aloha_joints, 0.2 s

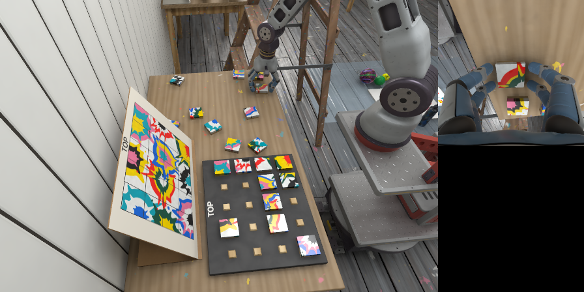R joints 44 32 119 1 28 -36, 634 -333 22, 1 0 -100, 99 -15 1, 59, tips 18 -38 146, 18 37 146, -18 38 146, -18 -37 146. Torso joints 386. Camera 896 555 746, -5 -62 -78, -100 9 -1
[0.773, 0.562, 2.078, 0.010, 0.493, -0.635, 0.47, 0.018, -0.038, 0.146, 0.018, 0.037, 0.146, -0.018, 0.038, 0.146, -0.018, -0.037, 0.146, 0.386]

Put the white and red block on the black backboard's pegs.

[0.773, 0.571, 2.079, 0.009, 0.481, -0.635, 0.47, 0.018, -0.038, 0.146, 0.018, 0.037, 0.146, -0.018, 0.038, 0.146, -0.018, -0.038, 0.146, 0.386]
